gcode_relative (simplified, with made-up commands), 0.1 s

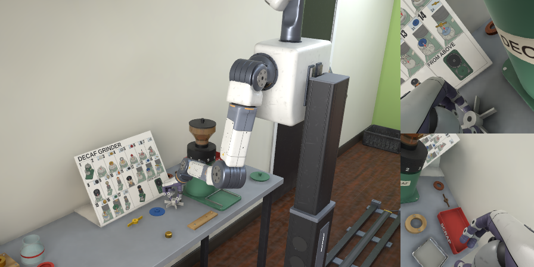R 437 -371 291, 0 0 -100, 82 57 0, 26, tips 15 26 124, 24 67 125, 7 67 125, -10 40 66, -21 39 60. L 463 144 26, 0 0 -100, -100 0 0, 11, tips 15 -28 124, 15 -64 126, 7 -44 69, -10 -40 61, -21 -40 55. Base. Camera -642 1353 961, 58 -73 -36, -77 -63 3

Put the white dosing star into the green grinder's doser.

T1 G91 G1 X0.0 Y0.0 Z0.0 A0.0 B0.0 C0.0 S26.6
T2 G91 G1 X0.5 Y0.5 Z3.5 A0.0 B0.0 C0.0 S0.0
T2 M100 (middle) 0.0 0.0 -1.0
T2 M100 (ring) 0.0 -0.5 -1.5
T2 M100 (little) -0.1 -0.6 -1.0
